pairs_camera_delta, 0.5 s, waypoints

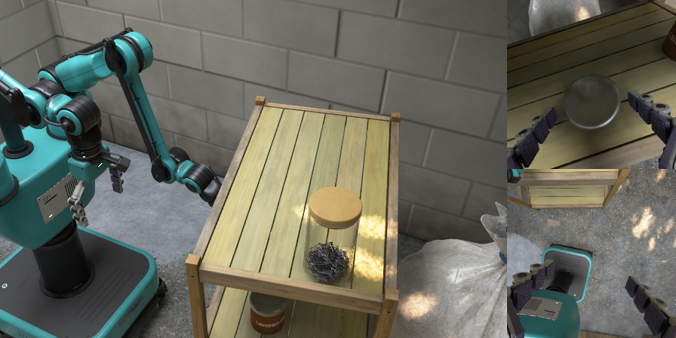R -357 90 1228, 0 78 62, -44 56 -70, 116. L 22 205 1491, 67 70 24, -35 58 -73, 116. Camera 1123, 0 -78 -62

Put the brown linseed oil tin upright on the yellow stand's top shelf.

R: position x=+0 y=+0 z=+1 rotation rx=-0.1 ry=+0.0 rz=-0.1 | L: position x=-37 y=-1 z=-55 rotation rx=-2.5 ry=+9.0 rz=+0.2
